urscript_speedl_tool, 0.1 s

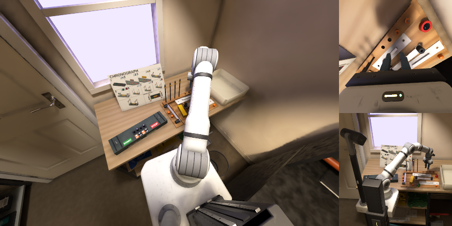R 199 657 761, -2 100 -8, 98 1 -21, 25. Base. Head -23 54. Camera 776, 0 81 59, 100 0 0

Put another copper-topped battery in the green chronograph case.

speedl(in_tool([0.124, 0.034, 0.064, 0.01, 0.18, -0.07]), a=5)
rq_move(196)
set_base([0.000, 0.000, 0.00])
set_head([0.00, 0.00])
